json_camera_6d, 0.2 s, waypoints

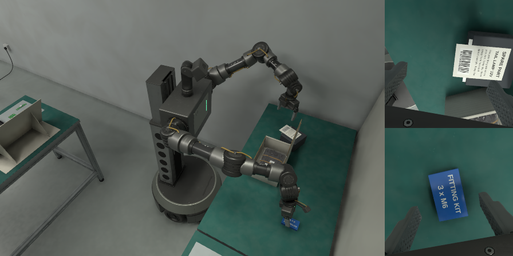R 481 437 1357, 25 77 59, -51 62 -60, 80. L 576 -92 1704, 3 70 71, 51 60 -62, 110. Base. Camera 2097, -3 -70 -71
{"right": {"position": [0.481, 0.437, 1.357], "rotation": [0.825, 0.152, -0.544, -0.507, 0.623, -0.596], "gripper": 0.080}, "left": {"position": [0.576, -0.092, 1.704], "rotation": [0.862, -0.376, 0.340, 0.506, 0.603, -0.616], "gripper": 0.110}, "base": [0.000, 0.000, 0.000]}

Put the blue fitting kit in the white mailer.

{"right": {"position": [0.485, 0.458, 1.375], "rotation": [0.825, 0.152, -0.544, -0.507, 0.623, -0.595], "gripper": 0.080}, "left": {"position": [0.576, -0.091, 1.704], "rotation": [0.862, -0.376, 0.340, 0.506, 0.603, -0.616], "gripper": 0.110}, "base": [0.000, 0.000, 0.000]}
